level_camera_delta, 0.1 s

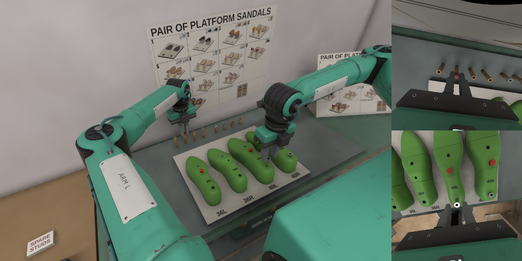R 201 478 444, -1 100 1, 91 0 42, 29. L -93 534 662, 0 100 0, 91 0 42, 12. Base. Camera 614, -5 62 78, 100 8 0

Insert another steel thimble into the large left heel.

R500501500498500500471 L500500500500500500488 B500500500
